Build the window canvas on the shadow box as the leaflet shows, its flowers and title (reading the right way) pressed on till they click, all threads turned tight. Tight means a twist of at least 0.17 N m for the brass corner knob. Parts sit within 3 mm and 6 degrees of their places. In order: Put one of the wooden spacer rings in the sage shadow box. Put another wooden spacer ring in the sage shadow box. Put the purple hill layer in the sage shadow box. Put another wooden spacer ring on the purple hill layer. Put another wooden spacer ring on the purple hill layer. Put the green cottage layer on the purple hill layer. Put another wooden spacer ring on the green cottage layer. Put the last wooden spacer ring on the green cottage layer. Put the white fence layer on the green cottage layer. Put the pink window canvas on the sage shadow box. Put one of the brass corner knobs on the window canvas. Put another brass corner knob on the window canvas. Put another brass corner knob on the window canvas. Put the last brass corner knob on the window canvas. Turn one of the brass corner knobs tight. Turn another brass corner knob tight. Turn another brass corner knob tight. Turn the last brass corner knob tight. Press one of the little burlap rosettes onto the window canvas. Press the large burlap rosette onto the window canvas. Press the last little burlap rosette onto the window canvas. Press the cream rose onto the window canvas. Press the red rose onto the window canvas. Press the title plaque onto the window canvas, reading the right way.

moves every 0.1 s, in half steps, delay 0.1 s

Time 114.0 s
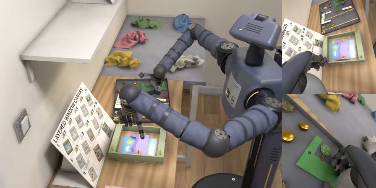C536 R516792661500600501489499599022t517521606i517572607m506544568r490541561l479540555e574707681 L495714486519597482531477408096t515512623i521394624m504394625r487393622l472396602e556687439

R502482500
R500470500
R500458500t500505499i501494499m500500499r500501498l500501499
R500436496
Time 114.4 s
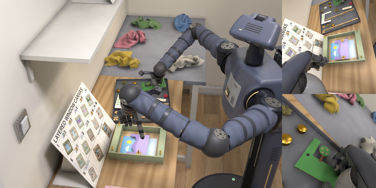C536 R517788661500600501489499599021t517521607i517571608m506544568r490541561l479540555e576706682 L495714486519597482531477408096t515512623i521394624m504394625r487393622l472396602e556687439

R499420490500496500500t500507498i501492497m500501498r500501498l500501498
R497426466500490500500
R492448441500482500500t500509498i501491497m500500497r500501498l500500498
R490472423500476500500e459492487
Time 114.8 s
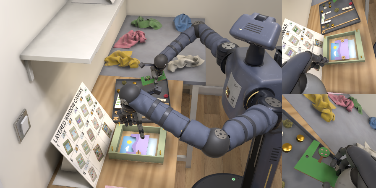C536 R516773656500600500484499599021t517521607i517571608m506544566r490542559l478541553e579704683 L495714486519597482531477408096t515512623i521394624m504394625r487393622l472396602e556687439

R488488417500474500500t501509497m500500497r500501498l500501498e447494480
R488496415500474500500e443494478
R488498413500474500500
R488496413500474500500
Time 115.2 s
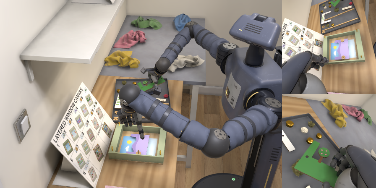C536 R514770639499600501465499594021t517521607i517571608m507544563r490543557l478542551e569703679 L495714486519597482531477408096t515512623i521394624m504394625r487393622l472396602e556688439

R490498415500474500500
R490496415498474500500
R490496415498474500500
R490496415500472500500e441494454
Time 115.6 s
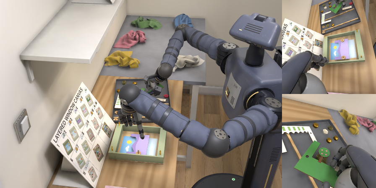C536 R511769620499600500448499585021t517521607i517571608m507544563r490543557l478542551e556703672 L495714486519597482531477408096t515512623i521394624m504394625r487393622l472396602e556687439

R488496413500472500500
R488496413500474500500
R490496415500474500500
R490496415498474500500e452494444
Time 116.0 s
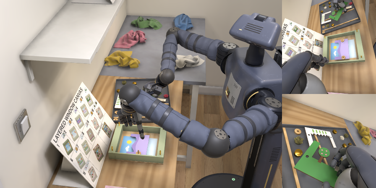C536 R509769602499600501432499573021t517521607i517571608m507544563r490543557l478542551e544703661 L495714486519597482531477408096t515512623i521394624m504394625r487393622l472396602e556687439

R488496415498474500500
R488496415500474500500
R488496415500474500500
R490496415500474500500t499509497i502490495m500501500r499500499
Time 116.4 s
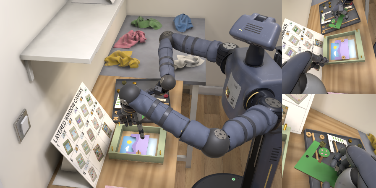C536 R506768584500600501419499559021t517521607i517571609m507544563r490543557l478542551e534703648 L495714486519597482531477408096t515512623i521394624m504394625r487393622l472396602e556687439

R490496415498474502500e468496439
R490496415498474502500e472494440
R490494415500472500500e474496440
R488494415500472500500e478498440
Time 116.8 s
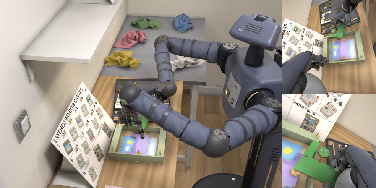C536 R504767565499600500409499542022t516521607i517571608m506545563r489543556l478542551e527702635 L495714486519597482531477408096t515512623i521394624m504394625r487393622l472396602e556687439

R488496415498474500500e482496441
R490496415498474502500
R490496419500474502500
R493500433500480500500
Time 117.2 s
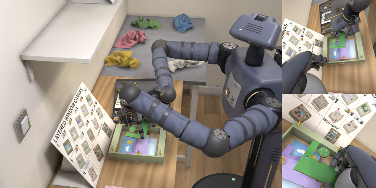C536 R501766547499600500403499523022t516521607i517571608m506545563r489543556l478542551e523702622 L495714486519597482531477408096t515512623i521394624m504394625r487393622l472396602e556687439

R494506451498486500500
R498522476498492500500
R498532494e499510490
R500524500e500508496 Le500506500
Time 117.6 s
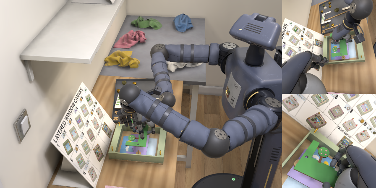C536 R500770539500600500401500514022t516521607i517571608m506545563r489543556l478542551e521703614 L495714486519597482531477408096t515512623i521394624m504394625r487393622l472396602e556687439

hold
hold
hold
R502504502494500502500
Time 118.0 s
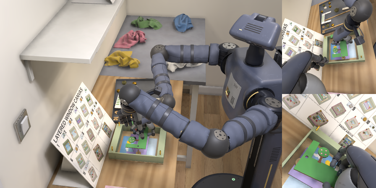C536 R500771538499600500401499514022t516521607i517571608m506545563r489543556l478542551e521704614 L495714486519597482531477408096t515512623i521394624m504394625r487393622l472396602e556688439

R502510502490500503500
R502512502488500503500
R500512502488500503500
R500510502488500503500
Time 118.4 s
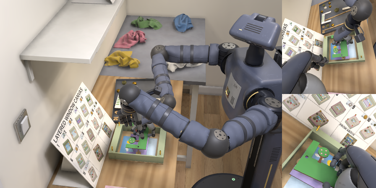C536 R500773539497600493401498515022t516521607i517571608m506545563r489543556l478542551e522706617 L495714486519597482531477408096t515512623i521394624m504394625r487393622l472396602e556688439

R502510502488500501500
R502512500488500501500
R500512500488500503500
R500512502488500503500
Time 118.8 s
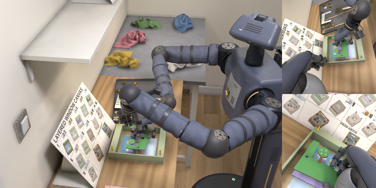C536 R500776538496599484401498515022t516521607i517571608m506545563r489543556l478542551e523710621 L495714486519597482531477408096t515512623i521394624m504394625r487393622l472396602e556688439

R500512502488500503500
R502510502488500503500
R502510502488500503500
hold
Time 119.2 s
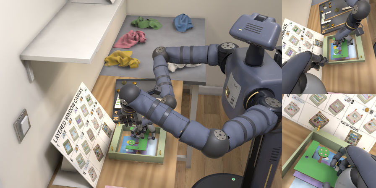C536 R500778538494597475401497515022t516521607i517571608m506545563r489543556l478542551e524713625 L495714486519597482531477408096t515512623i521394624m504394625r487393622l472396602e556688439

R500502500
hold
hold
R500502500e498494498
R500506500
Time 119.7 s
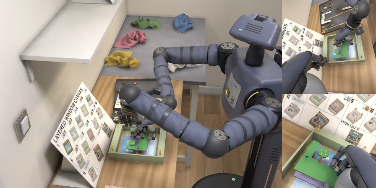C536 R500779538493596473401497515022t516521607i517571608m506545563r489543556l478542551e525714626 L495714486519597482531477408096t515512623i521394624m504394625r487393622l472396602e556688439

R500508500
R500512500
R500514500
R500514500t501509497i501490496
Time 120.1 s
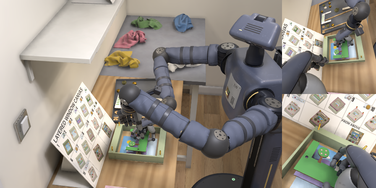C536 R500781538493596473401497515022t516521607i517571608m506545563r489543556l478542551e525715626 L495714486519597482531477408096t515512623i521394624m504394625r487393622l472396602e556688439

hold
hold
hold
R500506500502500498500
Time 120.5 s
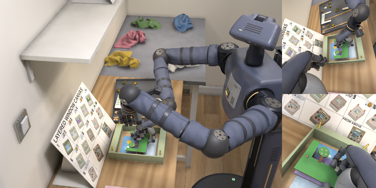C536 R500782538493596473401497515022t516521607i517571608m506545563r489543556l478542551e525716625 L495714486519597482531477408096t515512623i521394624m504394625r487393622l472396602e556688439

R500512500504500498500
R500514500506500498500
R500512500506500500500
R500508500
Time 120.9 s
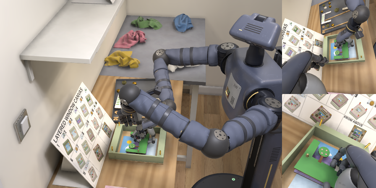C536 R500784538494597476401498515022t517521607i517571608m506545563r489543556l478542551e525716624 L495714486519597482531477408096t515512623i521394624m504394625r487393622l472396602e556688439

hold
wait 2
Rt501505499i501495499
Rt500500501i500499500
Rt500498500i500502500
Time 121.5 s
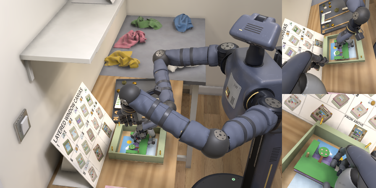C536 R500785538494597477401497514022t517521607i517571608m506545563r489543556l478542551e524717623 L495714486519597482531477408096t515512623i521394624m504394625r487393622l472396602e556688439

Rt499497500i499503500
Rt498496500i499505500
Rt499495500i499506500m500499503r500499502l500499501
Rt500497500m500498507r500500504l501498505
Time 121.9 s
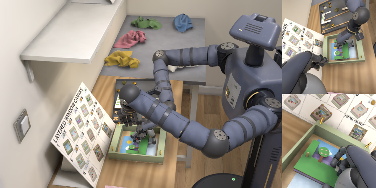C536 R500786538494597477401497515028t515517607i516575608m506545563r489543556l478542551e524717623 L495714486519597482531477408096t515512623i521394624m504394625r487393622l472396602e556688439

Rm500498507r500499505l500499503
Rm500500506r501497504l501499505
Rm500500505r501498504l501499504
R500498500r500499504
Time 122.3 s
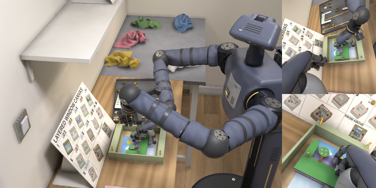C536 R500785538494597477401497515031t516515607i516578608m506543571r490540562l478540556e524717623 L495714486519597482531477408096t515512623i521394624m504394625r487393622l472396602e556688439

R500492500l500499502
R500486500r500500502
R500478502l500500501
R502464502r500500501e498476502
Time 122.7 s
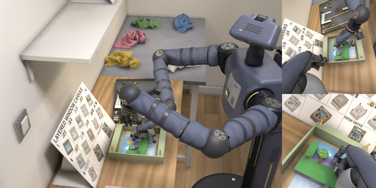C536 R500783538494597477401497515031t516515607i516578608m506543574r490540565l478539559e524716623 L495714486519597482531477408096t515512623i521394624m504394625r487393622l472396602e556688439

R502446500e496462504
R500434498e496456504
R500430500
R500444500
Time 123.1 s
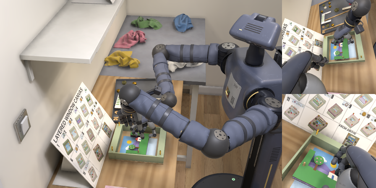C536 R500772538494597477401497515031t516515607i516578608m506543574r490540566l478539560e524709624 L495714486519597482531477408096t515512623i521394624m504394625r487393622l472396602e556688439

R500472500
hold
hold
hold
Rt514508503i500507502m499501506r500500501
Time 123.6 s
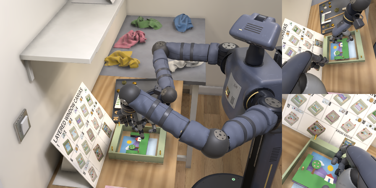C536 R500766538494597477401497515031t516515607i516578608m506543574r490540566l478539560e524706625 L495714486519597482531477408096t515512623i521394624m504394625r487393622l472396602e556688439

Rt539526501i501529507m498510531r500500517l501499506
Rt551546490i504548501m497552551r496527548l497508530
Rt539561474i509549490m498596529r493579546l487543544
Rt508562467i508534484m500593498r493598515l479576522
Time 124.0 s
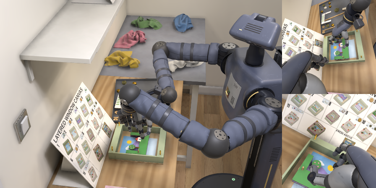C536 R500766538494597477401497515032t563548606i518618613m503572621r488550603l480541580e524706625 L495714486519597482531477408096t515512623i521394624m504394625r487393622l472396602e556688439

Rt491544472i507515489r496575483l483569498
Rt487520488m501518487r500523488l493536487
Rt493502501i498490509m500500499r500503497l499510492
Rt494486511i491462525m499462518r501479512l501497502
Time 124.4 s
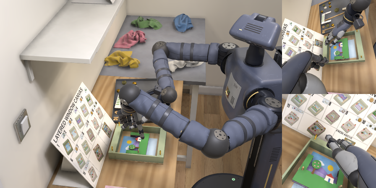C536 R500766538494597477401497515029t562600575i526641600m504648607r483637605l458615592e524706625 L495714486519597482531477408096t515512623i521394624m504394625r487393622l472396602e556688439

Rt486472514i491430527m500414505r504430509l507462513
Rt475461508i495425515m502407469r507408474l516429494
Rt468460496i500445501m503439450r506431449l517433467
Rm502480463l505462460
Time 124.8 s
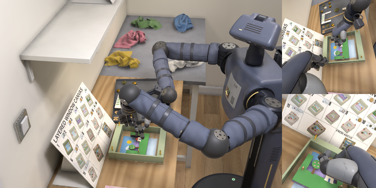C536 R500766538494597477401497515000t541568589i516565628m505552599r488550599l473559597e524706625 L495714486519597482531477408096t515512623i521394624m504394625r487393622l472396602e556688439

Rl504491476
Rt495496496i500496499m500500496r500500495l503500493
R500498502t498498498i500498500l502501496
R491494511502500500500i500498500l502501496
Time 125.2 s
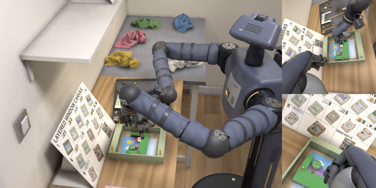C536 R500766538494597477401497515000t523546582i517550625m506544575r490540567l477538563e524706625 L495714486519597482531477408096t515512623i521394624m504394625r487393622l472396602e556688439

R480492527504498500500t498498499i500498499
R460502555508496505500l500500499
R442514580512494507500t499499499e520488558
R431522597515494509500
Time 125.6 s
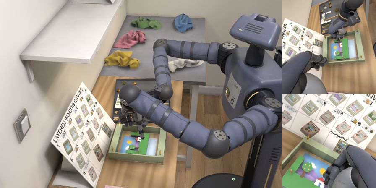C536 R494766547492598481401495512000t522544581i518546624m506544574r490540566l478539560e525705630 L495714486519597482531477408096t515512623i521394624m504394625r487393622l472396602e556688439

R426522603515494509500
R426524605515492509500i500502501e533500567
R426524603515492511500e532496559
R426522601513494511500e529500546
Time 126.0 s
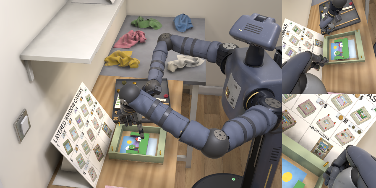C536 R478771569487599492401487506000t521544580i518546624m506544574r490540566l478539560e531704644 L495714486519597482531477408096t515512623i521394624m504394625r487393622l472396602e556688439

R431522593513494511500e523504536
R446518574509496509500e518506525
R464518551508496507500e511506515
R482528527
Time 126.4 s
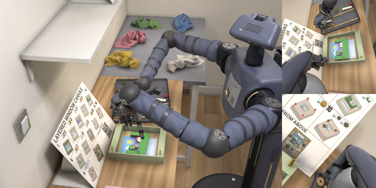C536 R465776587481598499402481501000t521544580i518547624m506544574r490540566l478539560e537704652 L494714486519597482531477408096t515512623i521394624m504394625r487393622l472396602e556688439

R495536508
R500526500
hold
hold
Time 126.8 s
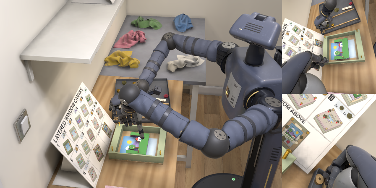C536 R463781589480598501402480500000t521544580i518547624m506544574r490540566l478539560e537707653 L494714486519597482531477408096t515512623i521394624m504394625r487393622l472396602e556688439

hold
hold
R498512500
R498524500
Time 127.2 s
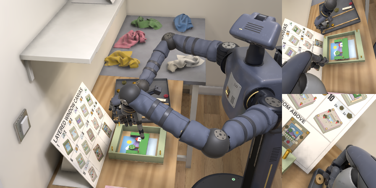C536 R463781589479598501402479500000t521544580i518547624m506544574r490540566l478539560e537707653 L495714486519597482531477408096t515512623i521394624m504394625r487393622l472396602e556688439

R500526500
R500518500
R500510500
R502504500
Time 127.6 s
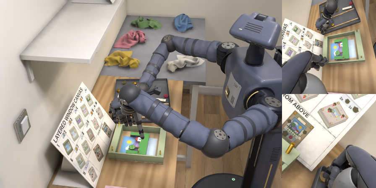C536 R463786589479598501402479500000t521544580i518547624m506544574r490540566l478539560e536710652 L495714486519597482531477408096t515512623i521394624m504394625r487393622l472396602e556688439

R512504499498500500500i499501500
R524504500
R530502502
R532502502i499502501e505496508
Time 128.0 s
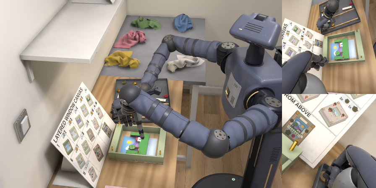C536 R466786589479598500402479500000t521544580i517546624m506544574r490540566l478539560e537710653 L495714486519597482531477408096t515512623i521394624m504394625r487393622l472396602e556688439

R532502500
R532502500
R530504502
R528504502
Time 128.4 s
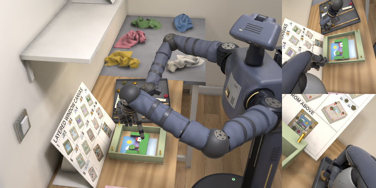C536 R472786589479598500402479500000t521544580i517550625m506544574r490540566l478539560e539710655 L495714486519597482531477408096t515512623i521394624m504394625r487393622l472396602e556688439

R520504501
R508502501
R502494500
R500484500
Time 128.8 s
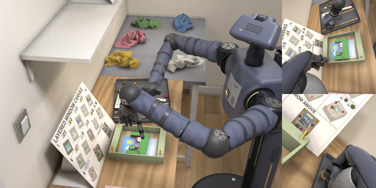C536 R476786589479598500402479500000t521544580i517550625m506544574r490540566l478539560e540710657 L495714486519597482531477408096t515512623i521394624m504394625r487393622l472396602e556688439

R500472500i500498499
R500466500
R500476500
R500490500i500499500
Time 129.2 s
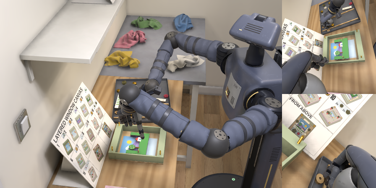C536 R476780589479598500402479500000t521544580i517547624m506544574r490540566l478539560e541708658 L495714486519597482531477408096t515512623i521394624m504394625r487393622l472396602e556688439

Ri500498500
Ri500499500
R500494500i500501500
R502468500e502476504
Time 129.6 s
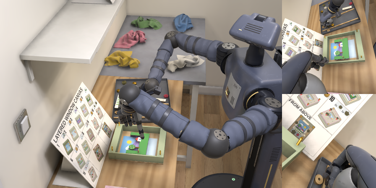C536 R476780589479598500402479500000t521544580i517547624m506544574r490540566l478539560e541707658 L495714486519597482531477408096t515512623i521394624m504394625r487393622l472396602e556688439

R502440500
R500430500i500502501
R500438500i500502501
R500464500
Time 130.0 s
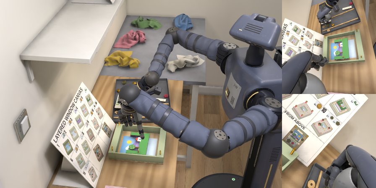C536 R476768589479598500402479500000t521544580i518546624m506544574r490540566l478539560e543702660 L495714486519597482531477408096t515512623i521394624m504394625r487393622l472396602e556688439

hold
R500500500
hold
Ri500501500
Rt499500508i498509503
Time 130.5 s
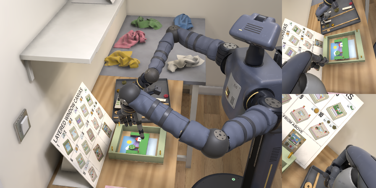C536 R476765589479598500402479500000t521544580i518547624m506544574r490540566l478539560e543700660 L495714486519597482531477408096t515512623i521394624m504394625r487393622l472396602e556688439

Rt498492529i497528504
Rt495468542i497547502
Rt495450533i499547498l501500500
Rt496455515i500535495
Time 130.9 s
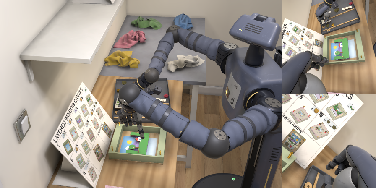C536 R476765589479598500402479500020t518526618i515580629m506544574r490540566l478539560e543700660 L495714486519597482531477408096t515512623i521394624m504394625r487393622l472396602e556688439

Rt499472501
hold
Rt500496499
Rt500507501i500496501
R500500500500500498500t500511501i500489502
